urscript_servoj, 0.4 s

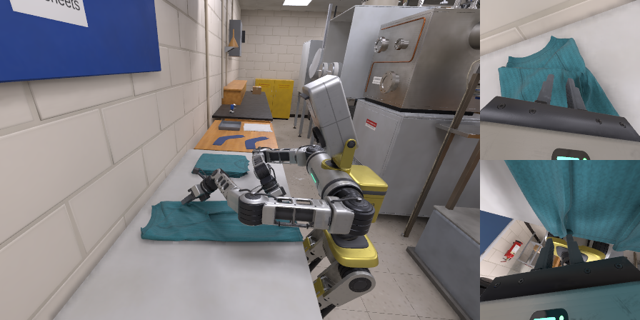R joints 74 31 -79 127 -70 76 -101, 201 1 922, -51 36 -78, 10 -88 -47, 26. L joints 89 2 -98 68 -135 63 -131, 639 -49 923, 74 -6 -66, -37 -86 -34, 25. Torso joints 354. Base. Camera 365 760 1501, 4 -91 -41, -100 -6 4
servoj([1.2838, 0.5427, -1.3792, 2.2146, -1.2145, 1.3210, -1.7650]) # right
rq_move(196) # right
servoj([1.5563, 0.0394, -1.7142, 1.1862, -2.3515, 1.1055, -2.2919]) # left
rq_move(197) # left
set_torso([0.354])
set_base([0.000, 0.000, 0.0000])

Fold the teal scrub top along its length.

servoj([1.2888, 0.5600, -1.3762, 2.2167, -1.2070, 1.3371, -1.7729]) # right
servoj([1.5523, 0.0647, -1.7037, 1.2262, -2.3696, 1.1143, -2.2305]) # left
rq_move(190) # left
